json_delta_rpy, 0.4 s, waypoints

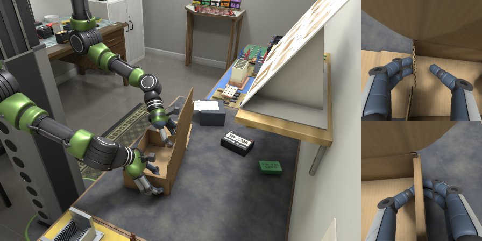R 540 -120 28, 62 9 -78, 15 -99 1, 3, tips 0 -12 143, 12 9 144, -12 8 145. L 506 89 51, 54 1 -84, 16 -98 9, 34, tips 0 25 144, 12 -26 146, -12 -27 146. Base. Camera 814 -631 691, -30 77 -57, 92 39 3

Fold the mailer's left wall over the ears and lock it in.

{"right": {"position": {"x": -1.4, "y": -0.8, "z": -7.6}, "rotation": {"roll": -0.1, "pitch": 0.8, "yaw": 0.0}, "grip": 0.00, "thumb": {"thumb_x": 0.0, "thumb_y": 18.3, "thumb_z": -8.8}, "index": {"index_x": 0.0, "index_y": -14.0, "index_z": -5.7}, "middle": {"middle_x": 0.0, "middle_y": -14.3, "middle_z": -6.2}}, "left": {"position": {"x": 0.5, "y": 1.9, "z": -19.4}, "rotation": {"roll": 15.9, "pitch": 2.2, "yaw": 0.4}, "grip": 0.33, "thumb": {"thumb_x": 0.0, "thumb_y": 6.0, "thumb_z": 1.3}, "index": {"index_x": 0.0, "index_y": -2.0, "index_z": 1.4}, "middle": {"middle_x": 0.0, "middle_y": -3.1, "middle_z": 1.6}}}
